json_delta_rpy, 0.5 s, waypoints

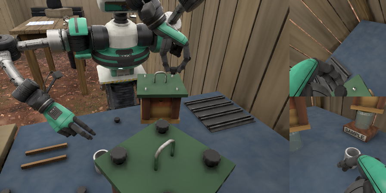R 448 -235 79, -22 48 -85, 90 44 2, 96, tips 15 -12 123, 24 105 124, 6 106 125, -10 40 66, -21 39 59. L 525 73 308, 0 -1 -100, -27 -96 1, 19, tips 15 -31 124, 24 -65 125, 6 -65 125, -10 -43 56, -22 -42 51. Base. Camera 994 -168 513, -82 26 -51, 30 95 0

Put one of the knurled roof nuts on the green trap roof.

{"right": {"position": {"x": -3.8, "y": 76.6, "z": -20.4}, "rotation": {"roll": 22.9, "pitch": 8.1, "yaw": -15.8}, "thumb": {"thumb_x": 0.1, "thumb_y": 0.3, "thumb_z": 0.2}, "index": {"index_x": 0.0, "index_y": 0.2, "index_z": 0.1}, "middle": {"middle_x": 0.0, "middle_y": 0.2, "middle_z": 0.0}, "ring": {"ring_x": 0.0, "ring_y": 0.2, "ring_z": -0.8}, "little": {"little_x": 0.3, "little_y": 0.3, "little_z": -0.7}}, "left": {"position": {"x": 13.9, "y": 15.3, "z": -38.2}, "rotation": {"roll": 0.3, "pitch": -0.3, "yaw": 10.9}, "grip": 0.05, "thumb": {"thumb_x": 0.2, "thumb_y": -12.0, "thumb_z": -3.6}, "index": {"index_x": -0.7, "index_y": 4.6, "index_z": -1.3}, "middle": {"middle_x": -0.2, "middle_y": 7.7, "middle_z": -2.9}, "ring": {"ring_x": -0.1, "ring_y": -0.3, "ring_z": -0.3}, "little": {"little_x": 0.4, "little_y": 0.0, "little_z": 0.0}}, "base": {"forward": 0.0, "left": 0.1, "turn_left": 0.0}}
